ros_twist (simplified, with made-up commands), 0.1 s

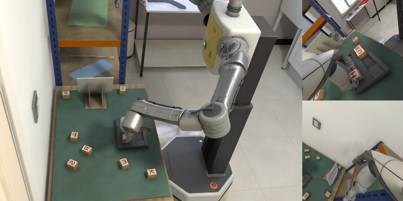R 536 3 567, 0 0 -100, 100 0 0, 104, tips 9 -10 133, 25 112 135, 7 113 135, -11 113 131. L 544 336 63, 8 1 -100, -4 100 0, 25, tips 15 -28 134, 26 -69 135, 7 -69 136, -11 -47 60. Base. Camera 665 1360 1223, -15 -73 -66, -99 11 10

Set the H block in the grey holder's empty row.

right_twist: {linear: {x: 0.000, y: 0.000, z: 0.000}, angular: {x: 0.00, y: 0.00, z: 0.00}}
right_gripper: {position: 0.104}
right_thumb: {thumb_x: 0.000, thumb_y: 0.000, thumb_z: 0.000}
right_index: {index_x: 0.000, index_y: 0.000, index_z: 0.000}
right_middle: {middle_x: 0.000, middle_y: 0.000, middle_z: 0.000}
right_ring: {ring_x: 0.000, ring_y: 0.000, ring_z: 0.000}
left_twist: {linear: {x: 0.012, y: 0.007, z: -0.022}, angular: {x: -0.02, y: 0.22, z: 0.00}}
left_gripper: {position: 0.011}
left_thumb: {thumb_x: 0.000, thumb_y: 0.000, thumb_z: 0.000}
left_index: {index_x: 0.000, index_y: 0.000, index_z: 0.000}
left_middle: {middle_x: 0.000, middle_y: 0.000, middle_z: 0.000}
left_ring: {ring_x: 0.000, ring_y: 0.000, ring_z: 0.000}
cmd_vel: {linear: {x: 0.000, y: 0.000}, angular: {z: 0.00}}
